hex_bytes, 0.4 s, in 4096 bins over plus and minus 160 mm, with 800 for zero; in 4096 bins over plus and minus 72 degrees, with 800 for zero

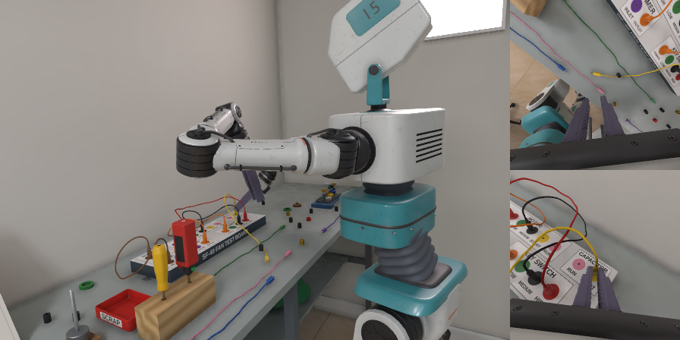R -97 402 1436, -71 71 2, 3 0 100, 11. L -7 254 1023, 27 96 11, -37 0 93, 24. Base. Camera 1324, -1 17 99, 100 6 0

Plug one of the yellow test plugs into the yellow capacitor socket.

77E8088747FA7DE80BFFF800800800800800800D02800800800
